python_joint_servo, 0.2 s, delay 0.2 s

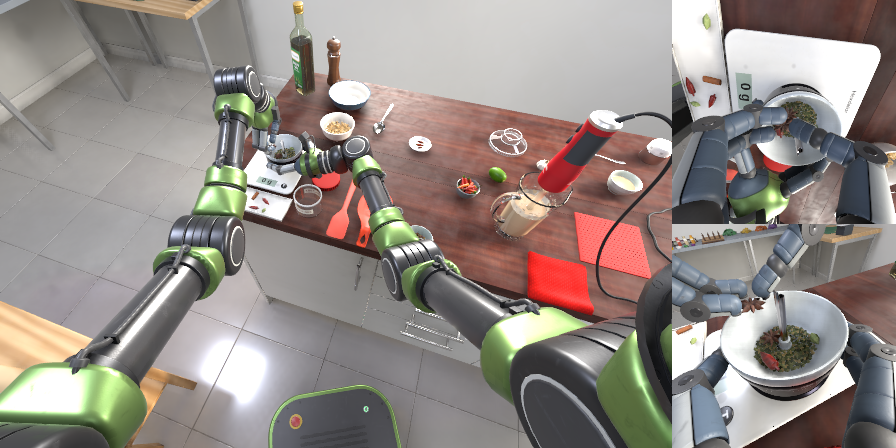R joints -6 36 56 73 -77 19, 788 36 59, 71 61 -35, 65 -76 0, 99, tips 0 -57 145, 12 59 146, -12 58 146. L joints -10 51 59 11 -72 164, 788 72 98, 0 0 -100, 89 -45 0, 7, tips 0 13 129, 12 -6 130, -12 -16 131. Torso joints 633. Base. Head -9 56. Camera 107 -11 696, 55 -8 -83, -15 -99 0
right.servo_j([-0.113, 0.628, 0.985, 1.280, -1.347, 0.337])
right.gripper.move(0.099)
right.move_thumb(0.000, -0.057, 0.145)
right.move_index(0.012, 0.059, 0.146)
right.move_middle(-0.012, 0.058, 0.146)
left.servo_j([-0.182, 0.898, 1.027, 0.189, -1.250, 2.858])
left.gripper.move(0.007)
left.move_thumb(0.000, 0.013, 0.129)
left.move_index(0.012, -0.006, 0.130)
left.move_middle(-0.012, -0.016, 0.131)
torso.move(0.633)
base.move(0.000, 0.000, 0.000)
head.move(-0.149, 0.979)

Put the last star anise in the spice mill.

right.servo_j([-0.113, 0.627, 0.987, 1.279, -1.347, 0.338])
right.gripper.move(0.084)
right.move_thumb(0.000, -0.028, 0.145)
right.move_index(0.012, 0.035, 0.147)
right.move_middle(-0.012, 0.035, 0.147)
left.servo_j([-0.182, 0.897, 1.028, 0.189, -1.251, 2.858])
left.gripper.move(0.014)
left.move_thumb(0.000, 0.017, 0.129)
left.move_index(0.012, -0.011, 0.130)
left.move_middle(-0.012, -0.020, 0.131)
